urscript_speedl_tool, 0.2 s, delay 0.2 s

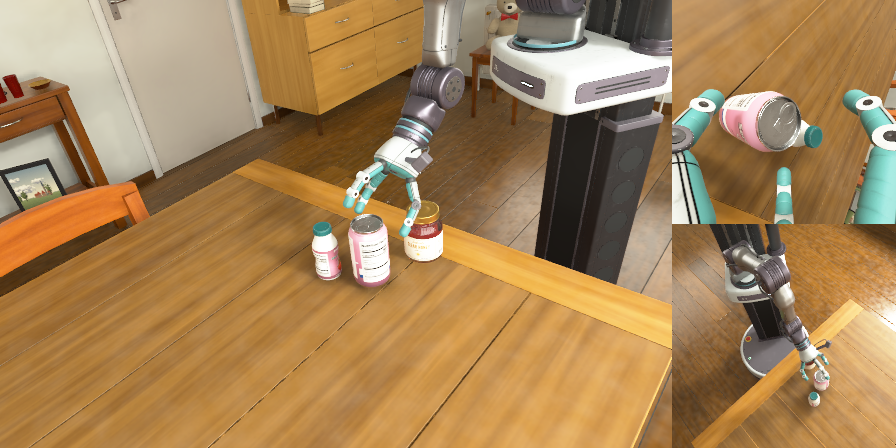R 4 429 652, -55 69 -47, -83 -37 43, 106, tips 0 -60 123, 51 30 123, -52 30 123. Camera 563, -7 56 83, 99 12 0

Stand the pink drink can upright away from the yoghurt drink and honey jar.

speedl(in_tool([-0.026, -0.013, 0.053, 0.02, -0.03, 0.00]), a=5)
rq_move(50)
set_thumb([0.000, 0.007, 0.000])
set_index([-0.006, 0.000, 0.000])
set_middle([0.010, -0.010, 0.000])
